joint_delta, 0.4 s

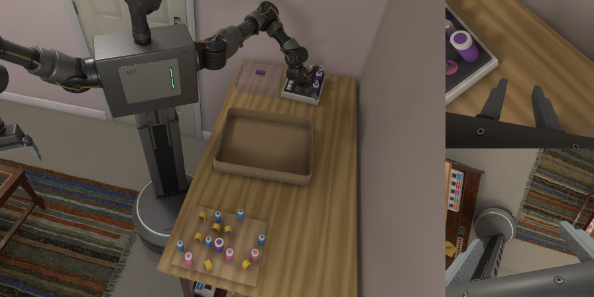R joints -18 139 28 107 -75 44 133, 431 -424 471, 0 0 -100, 0 -100 0, 110. L joints 86 130 -116 110 -42 -42 -32, 55 801 132, 0 63 -78, 100 -1 0, 36. Torso joints 856. Base. Camera 1154 -26 1194, -63 19 -75, 29 96 1

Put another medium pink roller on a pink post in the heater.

R499499500501501498502500 L509435491590505463469500 T502 B500500500
